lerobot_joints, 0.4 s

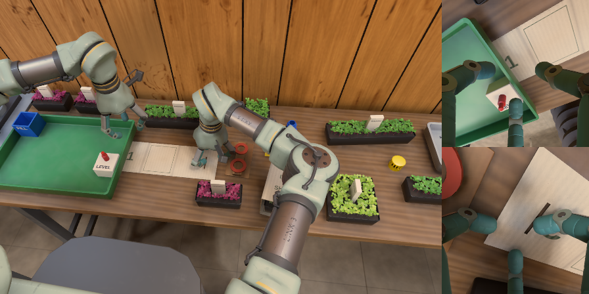R joints 79 23 -84 83 -130 104 116, 553 -83 3, 0 9 -100, -2 100 9, 43, tips 0 -30 133, 25 15 132, -25 14 133. L joints 100 28 -95 88 -117 109 -63, 544 137 125, 0 0 -100, 4 -100 0, 51, tips 0 33 146, 29 -17 147, -29 -16 146. Torso joints 301. Base. Camera 68 -235 759, 56 14 -82, 16 -99 -5
{"right_j1.pos": 79.2, "right_j2.pos": 22.8, "right_j3.pos": -84.0, "right_j4.pos": 83.1, "right_j5.pos": -130.1, "right_j6.pos": 103.7, "right_j7.pos": 115.9, "right_grip.pos": 30, "right_thumb_x.pos": 0.0, "right_thumb_y.pos": -30.0, "right_thumb_z.pos": 132.9, "right_index_x.pos": 25.3, "right_index_y.pos": 14.5, "right_index_z.pos": 132.4, "right_middle_x.pos": -24.7, "right_middle_y.pos": 14.4, "right_middle_z.pos": 132.5, "left_j1.pos": 99.8, "left_j2.pos": 28.1, "left_j3.pos": -94.8, "left_j4.pos": 88.1, "left_j5.pos": -116.8, "left_j6.pos": 109.3, "left_j7.pos": -63.2, "left_grip.pos": 36, "left_thumb_x.pos": 0.0, "left_thumb_y.pos": 33.4, "left_thumb_z.pos": 146.2, "left_index_x.pos": 28.8, "left_index_y.pos": -16.8, "left_index_z.pos": 146.6, "left_middle_x.pos": -29.0, "left_middle_y.pos": -16.1, "left_middle_z.pos": 146.5, "t1.pos": 300.8, "forward.pos": 0.0, "left.pos": 0.0, "turn_left.pos": 0.0}

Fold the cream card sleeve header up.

{"right_j1.pos": 79.0, "right_j2.pos": 22.3, "right_j3.pos": -83.8, "right_j4.pos": 82.8, "right_j5.pos": -130.0, "right_j6.pos": 103.5, "right_j7.pos": 116.1, "right_grip.pos": 29, "right_thumb_x.pos": 0.0, "right_thumb_y.pos": -27.6, "right_thumb_z.pos": 131.9, "right_index_x.pos": 25.5, "right_index_y.pos": 14.8, "right_index_z.pos": 132.5, "right_middle_x.pos": -25.3, "right_middle_y.pos": 14.7, "right_middle_z.pos": 132.5, "left_j1.pos": 99.8, "left_j2.pos": 28.1, "left_j3.pos": -94.8, "left_j4.pos": 88.1, "left_j5.pos": -116.8, "left_j6.pos": 109.3, "left_j7.pos": -63.2, "left_grip.pos": 35, "left_thumb_x.pos": 0.0, "left_thumb_y.pos": 34.0, "left_thumb_z.pos": 146.2, "left_index_x.pos": 29.1, "left_index_y.pos": -16.6, "left_index_z.pos": 146.7, "left_middle_x.pos": -28.7, "left_middle_y.pos": -16.1, "left_middle_z.pos": 146.5, "t1.pos": 300.8, "forward.pos": 0.0, "left.pos": 0.0, "turn_left.pos": 0.0}
